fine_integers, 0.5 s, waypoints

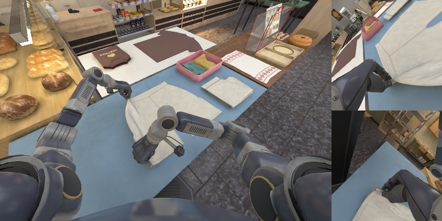R 216 83 96, -2 2 -100, -61 79 3, 0, tips 15 41 125, 22 53 126, 2 49 126, -13 47 122, -28 49 109. L 607 257 66, -2 3 -100, -60 80 4, 0, tips 16 -39 125, 21 -54 127, 6 -53 126, -13 -47 122, -28 -49 109. Base. Head 0 54. Camera 106 2 613, 58 0 -81, 0 -100 0
21558,8333,9589,10073,-29665,-448,0,1550,4096,12477,2232,5271,12632,243,4863,12580,-1299,4654,12176,-2795,4933,10948,60701,25728,6586,9987,-29654,-517,0,1557,-3927,12534,2104,-5418,12673,570,-5277,12595,-1278,-4687,12202,-2758,-4915,10873,0,0,0,13,9483

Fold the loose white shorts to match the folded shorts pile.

24670,4321,14959,9717,-29359,-1856,0,1995,7853,10452,1869,3091,11614,520,3731,11942,-1298,4645,12174,-2790,4928,10948,61519,24633,8132,9624,-29293,-2341,0,2034,-7879,10453,1876,-2903,11531,477,-4066,11965,-1275,-4750,12196,-2771,-4916,10872,0,-1,0,10,9482
